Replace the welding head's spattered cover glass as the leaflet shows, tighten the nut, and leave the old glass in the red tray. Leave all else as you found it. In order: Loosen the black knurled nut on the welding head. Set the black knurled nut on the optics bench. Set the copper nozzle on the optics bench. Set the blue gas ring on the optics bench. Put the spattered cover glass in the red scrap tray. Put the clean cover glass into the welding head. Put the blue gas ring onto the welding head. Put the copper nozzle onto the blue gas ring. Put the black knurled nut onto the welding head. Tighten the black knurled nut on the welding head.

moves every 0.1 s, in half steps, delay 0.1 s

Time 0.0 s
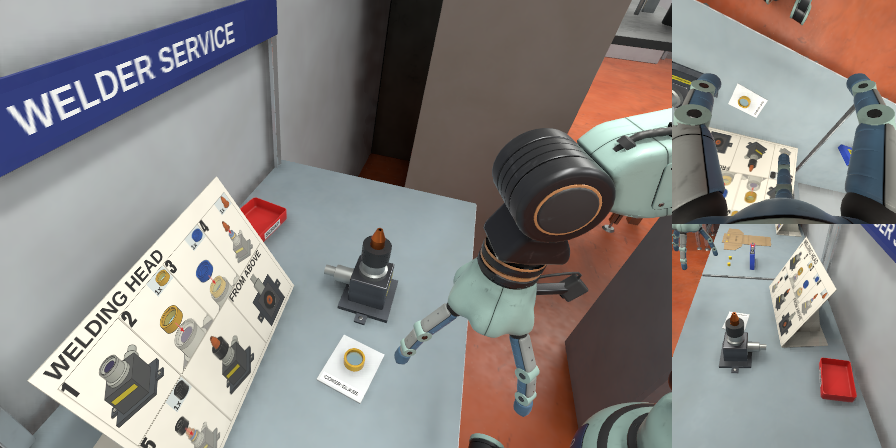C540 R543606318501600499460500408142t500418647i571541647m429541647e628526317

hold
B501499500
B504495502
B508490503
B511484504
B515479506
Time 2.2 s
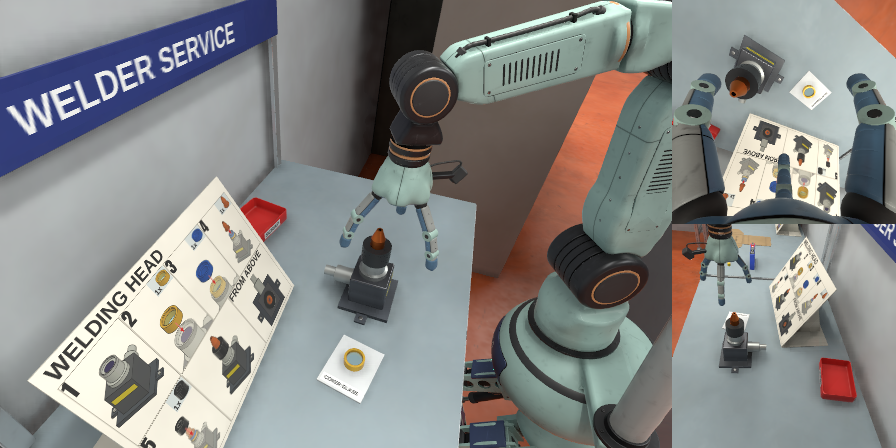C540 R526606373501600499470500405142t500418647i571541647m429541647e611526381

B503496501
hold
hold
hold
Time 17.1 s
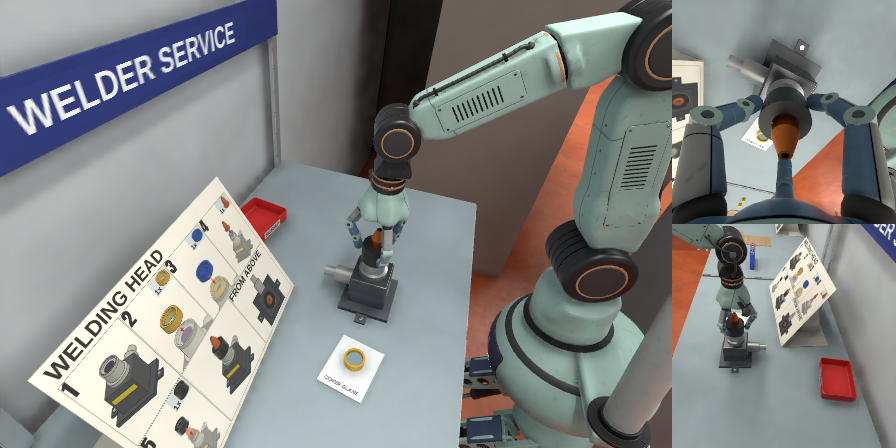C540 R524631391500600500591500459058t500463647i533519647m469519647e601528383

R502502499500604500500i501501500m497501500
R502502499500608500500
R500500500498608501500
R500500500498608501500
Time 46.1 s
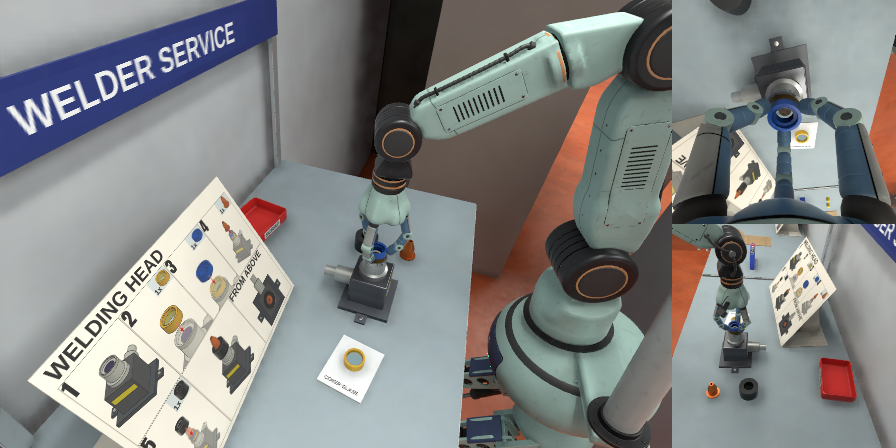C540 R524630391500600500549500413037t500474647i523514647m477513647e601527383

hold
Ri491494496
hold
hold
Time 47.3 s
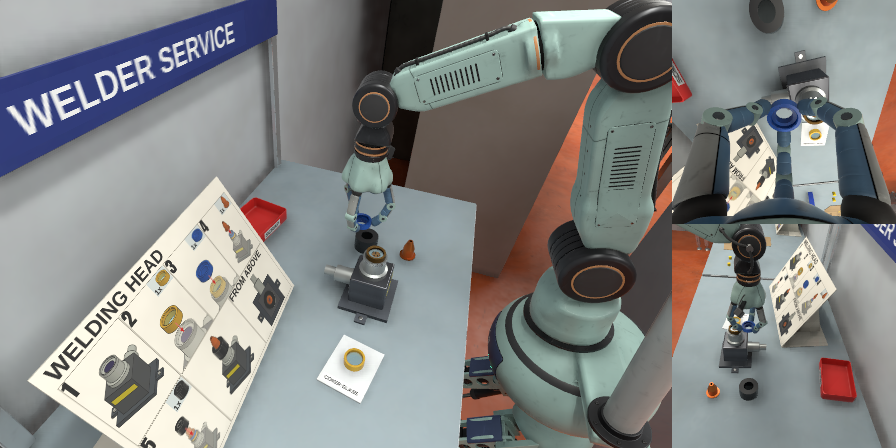C540 R514623405500600500549499413035t500475646i522513647m478512646e595529385

R448548581
R451558575
R456572567
R463582556
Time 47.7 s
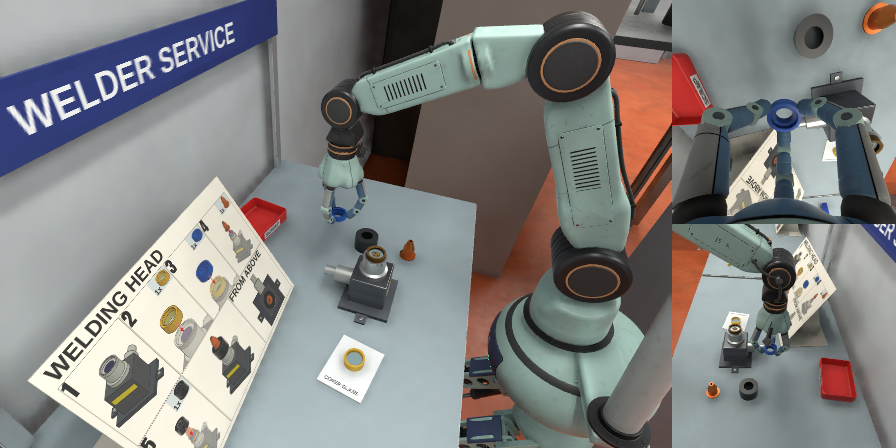C540 R503634422501600499550499413035t500475646i522513647m478512646e579536393

R473590541
R481594527
R491582512
R498560504
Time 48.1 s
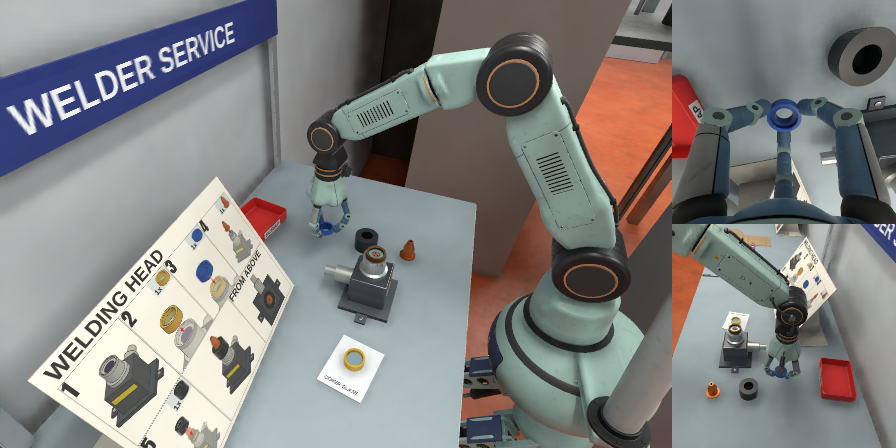C540 R497654430501600500549499413035t500475646i522513647m478512646e566545400

R501530502
hold
R500500500
hold
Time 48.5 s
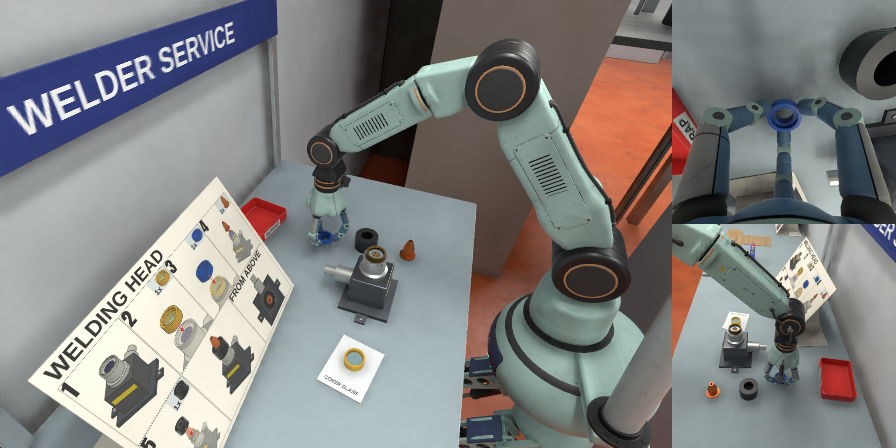C540 R497659431500600500549500413035t500475646i522513647m478512646e563548401

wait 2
R500510500
R500520500
R500520500
R500514500t500505498i493495497m507496497
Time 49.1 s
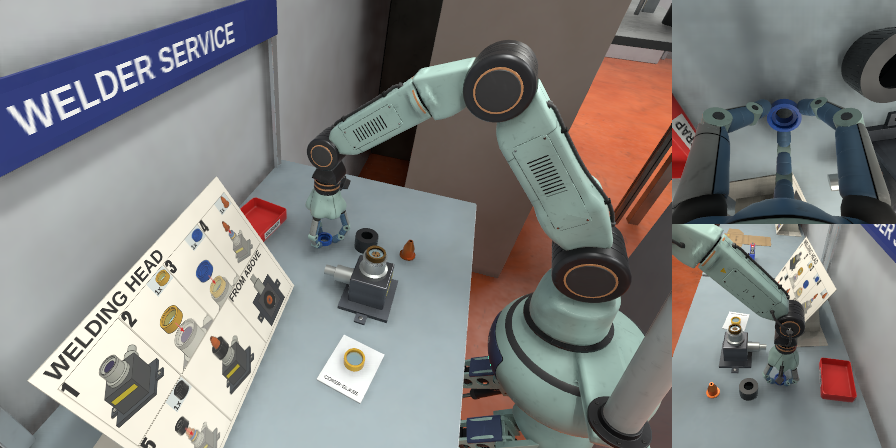C540 R497662431500600500549500413035t500475646i522513647m478512646e563549402

R500508500t500502499i498498499m502499499
Rt500499500i501501500m499501500
Rt500497500i503502500m497502500
Rt500495500i504503500m496502500
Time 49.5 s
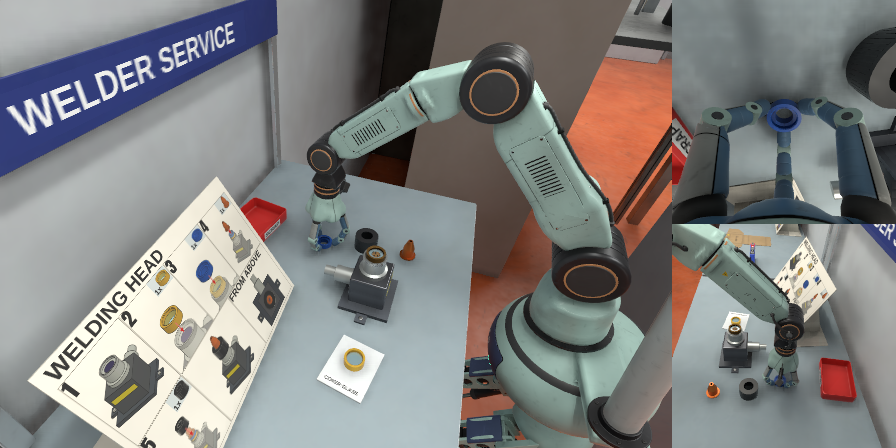C540 R497663431500600500549500413037t500474646i523513647m477513646e562550402

Rt500494500i505503500m495503500
Rt500497500i503502500
hold
hold
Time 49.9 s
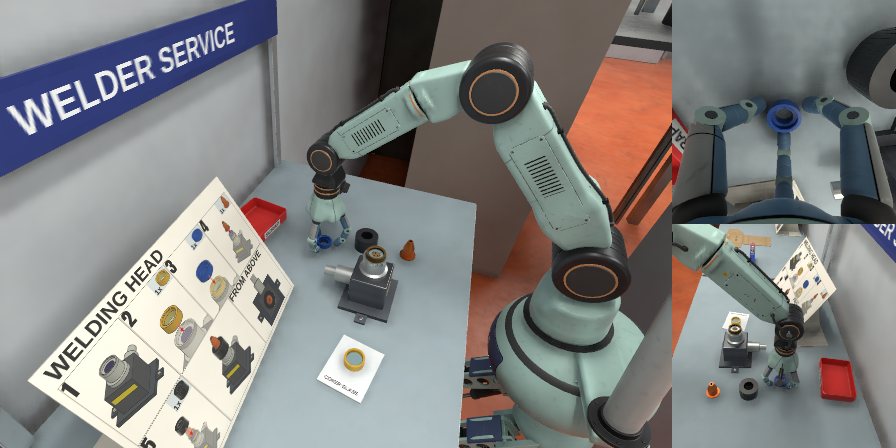C540 R497664431500600500549500413048t500468647i528516647m473516646e562550402

hold
R500478500
R502454499t500498500i501501500m499501500
R504430495
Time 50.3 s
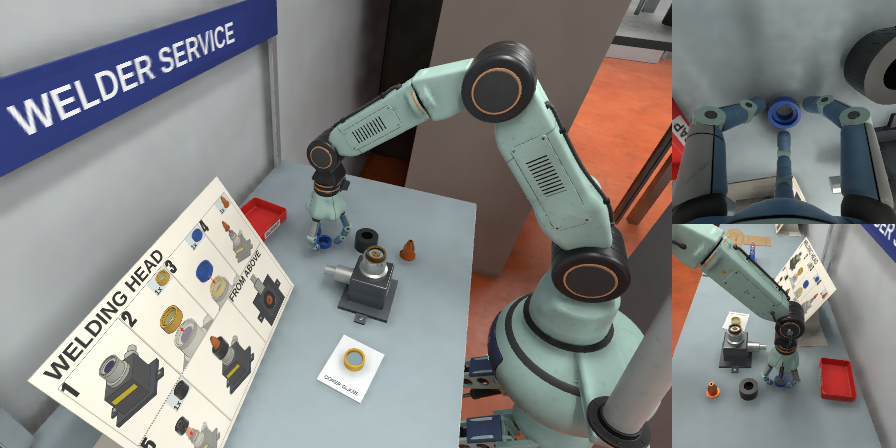C540 R497660431500600500549500413049t500468647i528517647m472516647e562549402

R507412489i501500500
R515406478
R522410466
R528420453
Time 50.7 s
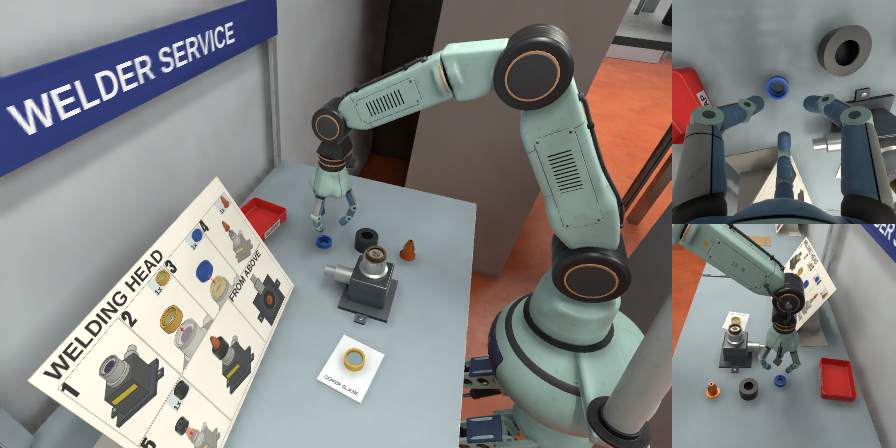C540 R500641427499600500549501413052t500466647i529517647m471517647e571541397

R536430442
R544444433
R549454425
R550462420
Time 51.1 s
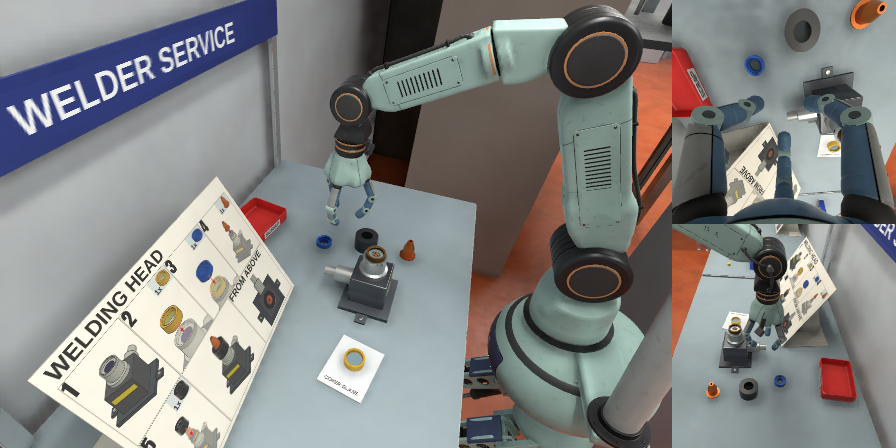C540 R509627414499600501550501413052t500466647i529517647m471517647e584533390

R552472419
R552486419
R550500422
R534518448
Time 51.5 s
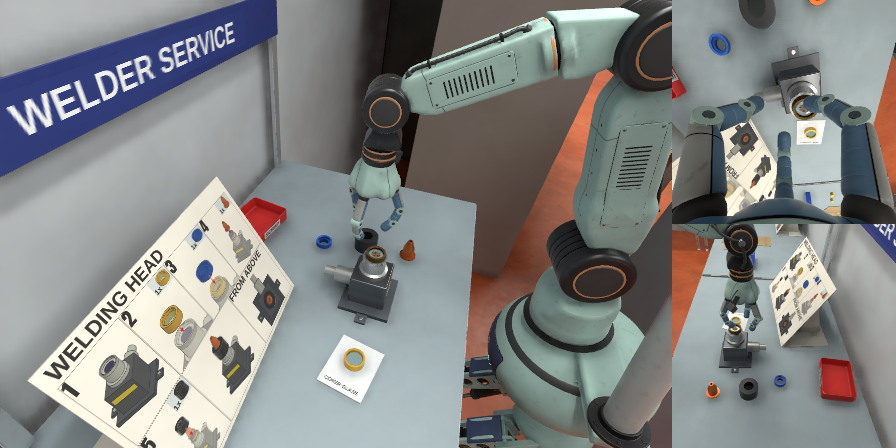C540 R520622397499600501550501413052t500466647i529517647m471517647e599528384

R516532472
R506524490
hold
R502500499
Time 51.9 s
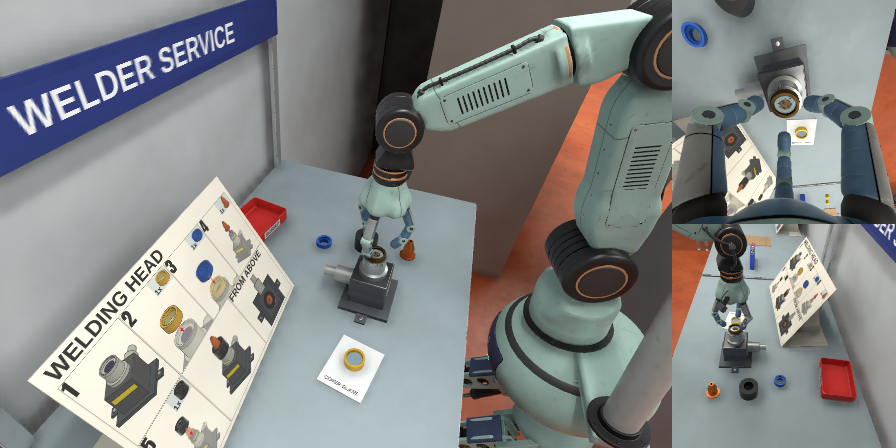C540 R524626391500600501550500413052t500466647i529517647m471517647e603527383

hold
R500502500
R500514500
R499528498i499500500m501499500
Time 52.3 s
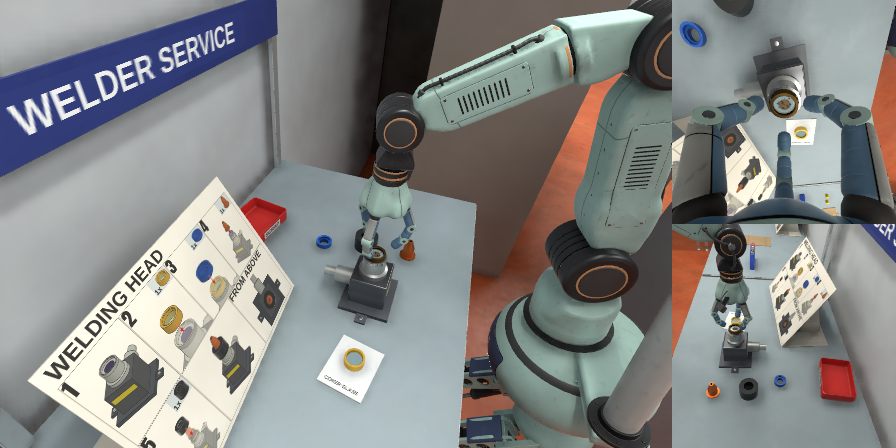C540 R524627391500600500549500413052t500466647i529517647m471517647e603527383

R499532498t500504499i494497498m505497498
R500526500t500501500i499500500m500499500
R500514500t500503499i496498499m504498499
R500504500t500500501i501501501m499501501
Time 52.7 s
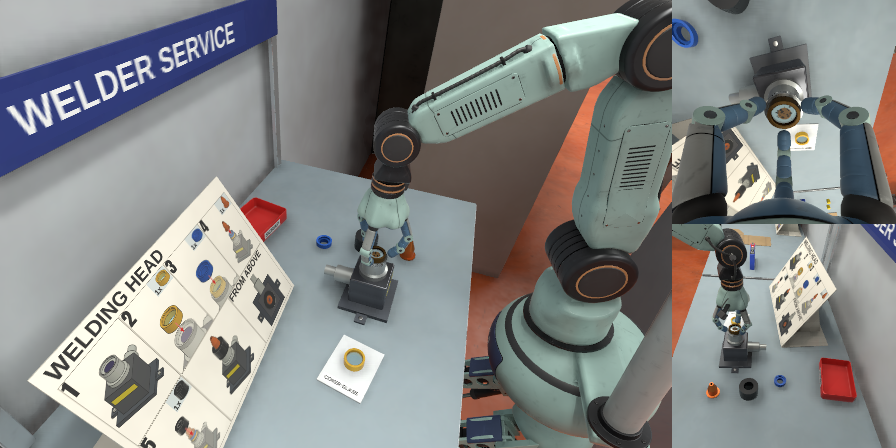C540 R524633391500600500549500413047t500468646i527516646m473515646e600528384

hold
Rt500504501i497498501m503498501
Rt500505500
Rt500506500i495497500m504497500
Rt500506500i495497500m505497500
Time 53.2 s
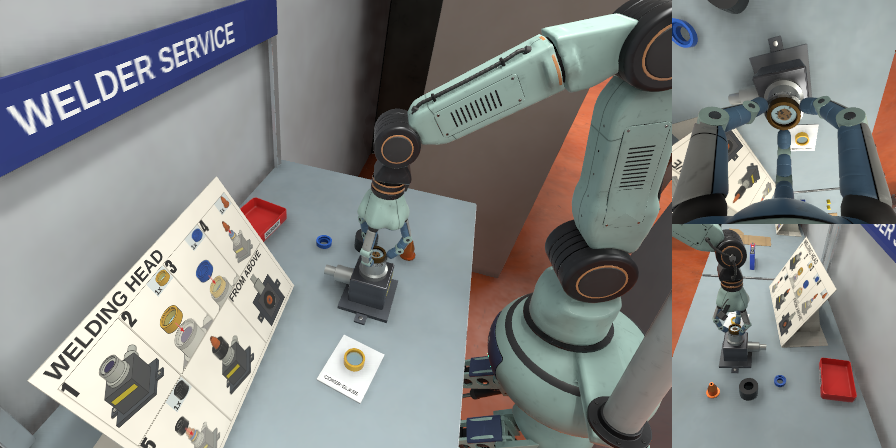C540 R524633391500600500549500413041t500472647i524514647m475514647e600528384

Rt500502499i498499499m502499499
Rt500504498i494496497m505497498
Rt500507497i490494495m509495496
Rt500508497m510495496
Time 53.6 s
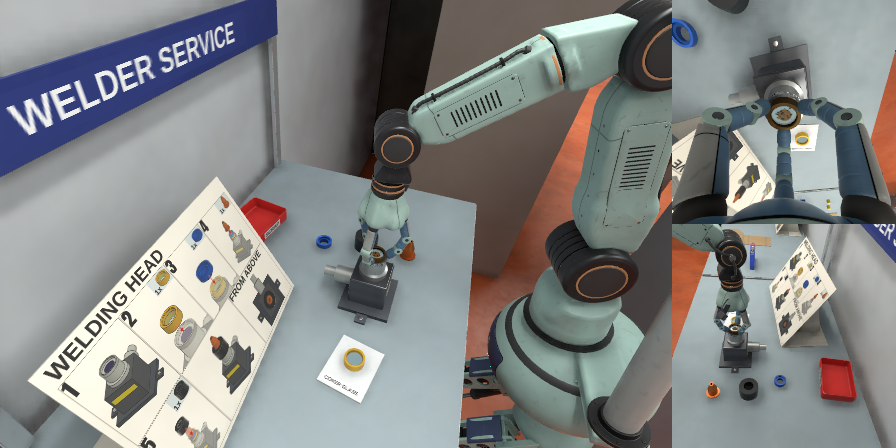C540 R524633391500600500549500413036t500474647i522513647m478513647e600528384

Ri491494496m509495496
R500500500
hold
hold
R500488500
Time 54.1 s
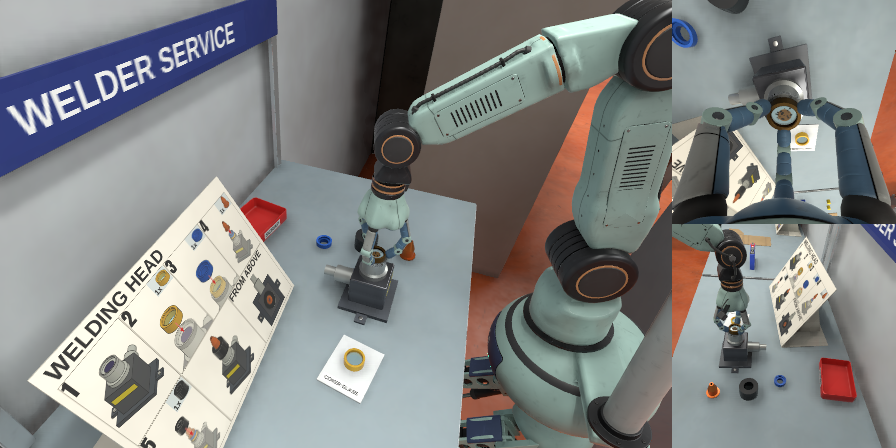C540 R524633391500600500549500413035t500474646i522513646m478513646e600528384

R497476502500498500500
R481462516500494500500
R463456531500490500500
R439470547500488500500
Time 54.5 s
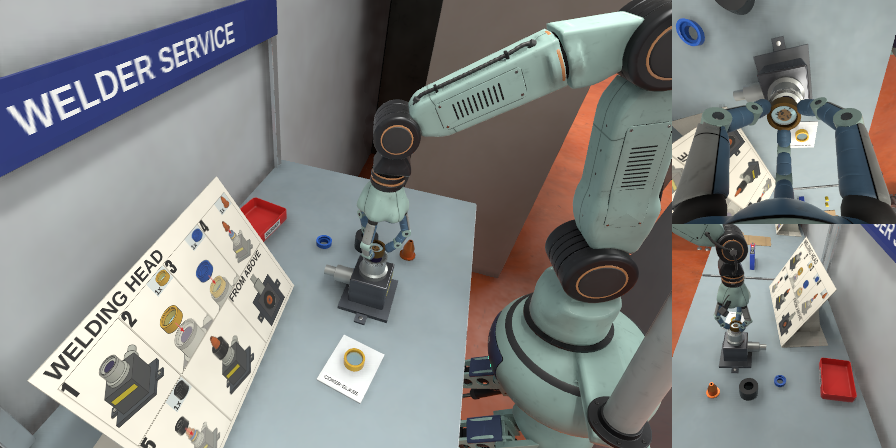C540 R522628392500600500551500414035t500474646i522513646m478512646e600528383

R421492560500486500500
R415506565500486500500
R415512568500486500500
R415518568501486502500
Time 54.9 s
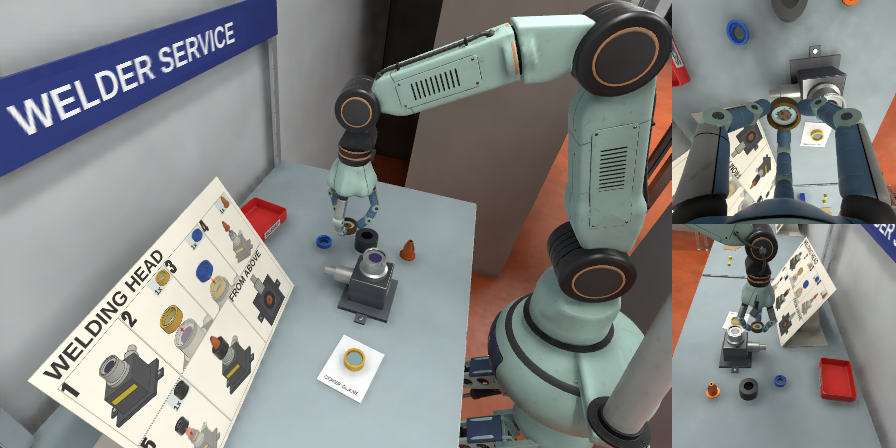C540 R507625404500600500560499420035t500474646i522513646m478512646e587532387

R415522565503488501500
R415524565503490501500
R414526566501488502500
R415528565501488502500
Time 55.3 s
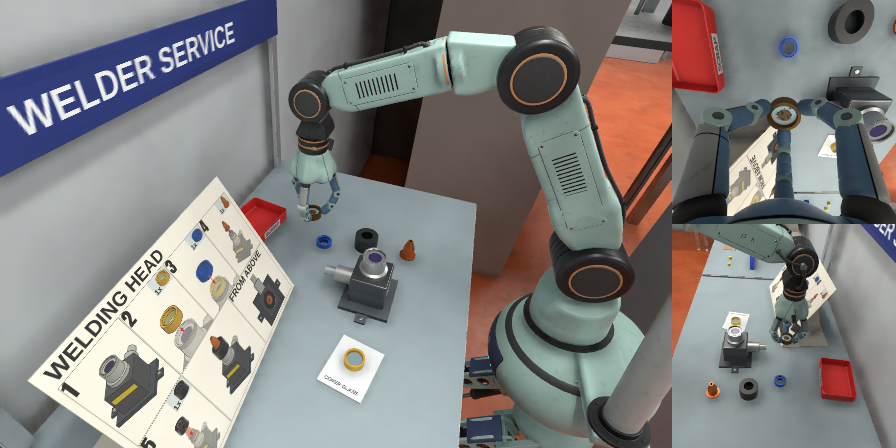C540 R488629418501600500567499426035t500474646i522513646m478512646e568543394

R416532563501488502500
R418534562501488502500
R417538564502488503500
R422546561504488507500
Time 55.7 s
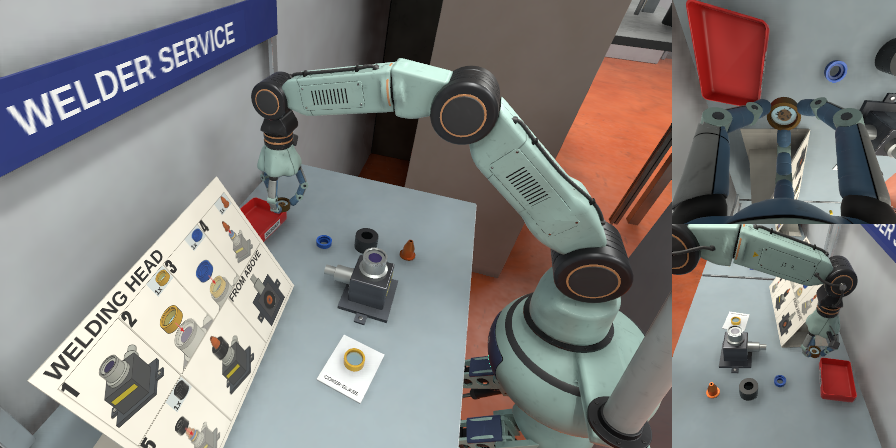C540 R469635432501600500574499433035t500474646i522513646m478512646e550562403

R430552555504488511500
R449550536505488513500
R471544522505492509500
R487524510503496505500
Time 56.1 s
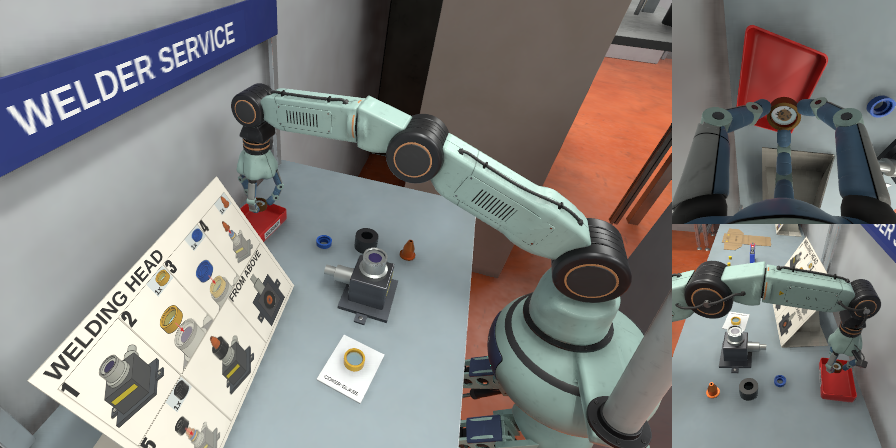C540 R454646444495600502580505440035t500474646i522513646m478512646e539585410

R495510503
Ri491493496
hold
R499502498
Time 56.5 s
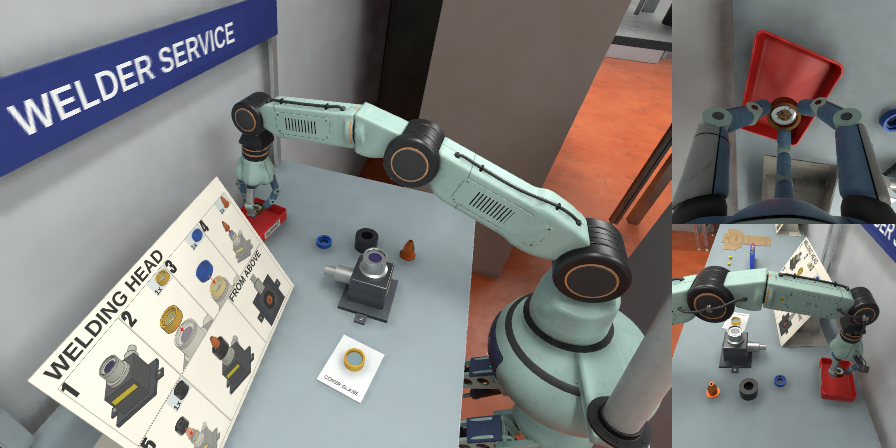C540 R453649445493600503581508441035t500474646i522513646m478512646e538587411

R497518499500498500500
R495536499500494500500
R496546498499496498500
R499548498500498496500
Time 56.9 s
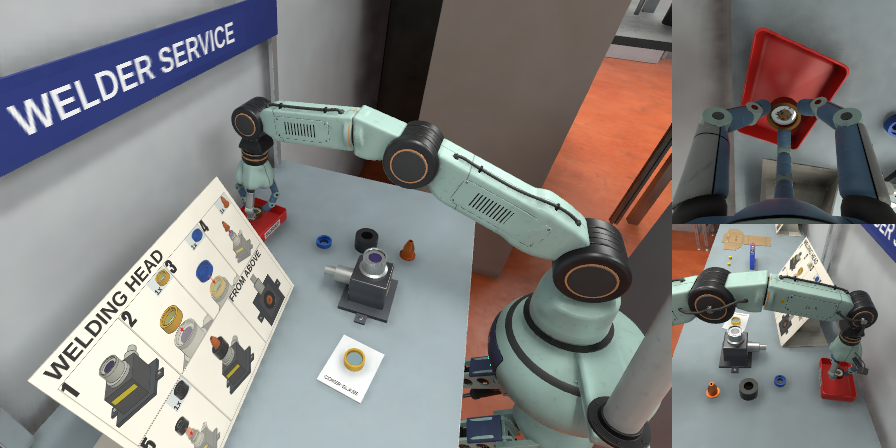C540 R452653445493600503582508443035t500474646i522513646m478512646e538588411

R500538500
R498526501t500506498i493495497m506497498
Rt500502499i498498499m502499499
R500502500t500499500i501501500m499500500
